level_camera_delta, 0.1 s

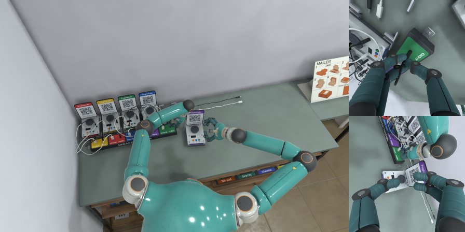R 157 1144 759, -61 55 56, 12 -64 76, 25, tips 0 -22 130, 12 20 131, -12 20 131. L -38 1306 897, -46 89 5, 64 37 -68, 0, tips 0 4 144, 12 -9 146, -12 -1 145. Base. Camera 1388, -1 80 59, 100 1 0

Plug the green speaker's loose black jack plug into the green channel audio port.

R500500500500500500501t500500500i500500500m500500500 L500502500500500500500t500483490i500516493m500513493 B500500500
